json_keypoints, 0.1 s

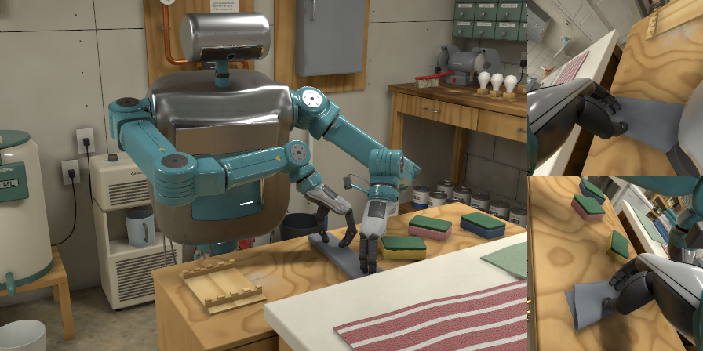R 415 192 28, 1 0 -100, 66 75 0, 26, tips 15 26 124, 21 68 125, 4 67 125. L 558 207 28, 0 0 -100, -82 58 0, 26, tips 15 -26 124, 21 -67 125, 4 -67 125. Base. Camera 1499 -328 560, -91 29 -30, 30 95 -1
{"right": {"points": [414.0, 192.7, 147.6, 399.3, 174.8, 27.6, 429.9, 209.4, 27.6], "thumb": [15.0, 26.4, 124.1], "index": [21.1, 67.8, 125.2], "middle": [4.1, 67.4, 124.9]}, "left": {"points": [557.3, 206.7, 148.3, 538.8, 220.2, 28.3, 576.2, 193.6, 28.3], "thumb": [15.0, -26.5, 124.1], "index": [20.9, -67.3, 125.1], "middle": [4.1, -67.5, 124.8]}, "base": [0.0, 0.0, 0.000]}

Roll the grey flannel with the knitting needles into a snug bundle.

{"right": {"points": [412.1, 214.9, 147.8, 397.6, 197.2, 27.8, 428.4, 232.1, 27.9], "thumb": [15.4, 25.6, 124.4], "index": [21.5, 67.5, 125.5], "middle": [4.2, 67.6, 125.2]}, "left": {"points": [555.9, 228.9, 148.4, 537.1, 242.6, 28.4, 574.7, 215.9, 28.3], "thumb": [14.4, -26.0, 124.5], "index": [20.9, -66.7, 125.1], "middle": [4.1, -67.5, 125.8]}, "base": [0.0, -0.1, 0.000]}
